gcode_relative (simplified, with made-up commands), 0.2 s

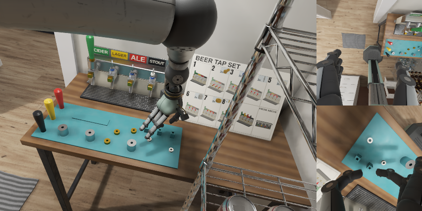R 456 -556 86, -1 -1 -100, -70 71 0, 28, tips 0 -23 129, 23 103 129, 0 22 130, -23 98 133. L 536 144 544, 0 0 -100, 0 -100 0, 126, tips 0 76 145, 23 -74 147, 0 -74 147, -23 -74 147. Base. Camera -111 -552 671, 75 5 -66, 17 -98 12

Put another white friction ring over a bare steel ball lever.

T1 G91 G1 X-27.3 Y-21.3 Z-28.1 A0.0 B0.0 C0.0 S28.2
T2 G91 G1 X0.3 Y0.0 Z-0.2
